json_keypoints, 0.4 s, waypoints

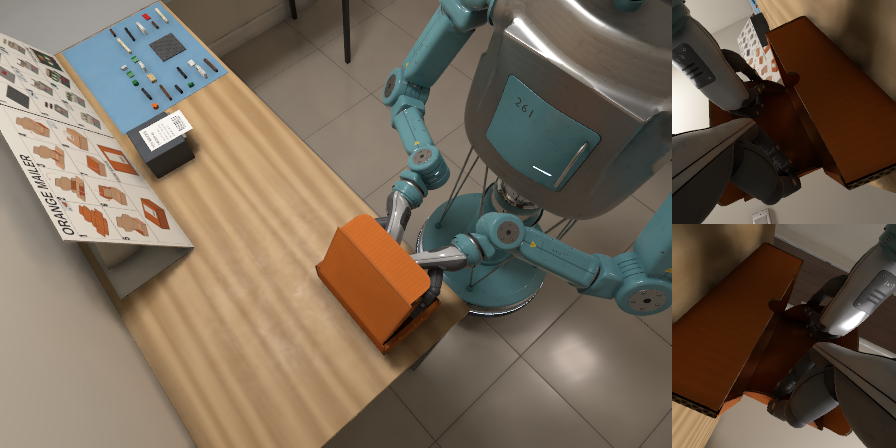R 542 -84 120, 85 -43 -30, 48 86 14, 9, tips 15 31 124, 20 44 123, 4 68 124. L 543 76 119, 85 42 -31, -48 86 -16, 6, tips 15 -30 124, 21 -42 123, 5 -60 123. Base. Camera 742 183 892, -24 -38 -89, -77 63 -6
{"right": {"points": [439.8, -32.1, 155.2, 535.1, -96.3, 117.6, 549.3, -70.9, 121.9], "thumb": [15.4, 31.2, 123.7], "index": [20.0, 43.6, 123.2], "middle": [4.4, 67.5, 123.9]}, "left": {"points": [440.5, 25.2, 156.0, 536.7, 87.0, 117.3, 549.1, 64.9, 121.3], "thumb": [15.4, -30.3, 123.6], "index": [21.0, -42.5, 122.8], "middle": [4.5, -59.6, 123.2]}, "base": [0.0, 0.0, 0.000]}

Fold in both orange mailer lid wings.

{"right": {"points": [432.6, -31.5, 139.8, 533.0, -90.9, 110.0, 542.3, -73.5, 113.4], "thumb": [18.3, 47.0, 118.7], "index": [19.1, 32.2, 117.5], "middle": [4.4, 67.9, 124.1]}, "left": {"points": [433.1, 25.4, 139.9, 533.4, 84.0, 108.3, 542.7, 66.7, 112.0], "thumb": [18.2, -46.4, 119.0], "index": [18.5, -31.7, 117.0], "middle": [4.5, -59.5, 123.2]}, "base": [0.1, 0.0, 0.000]}
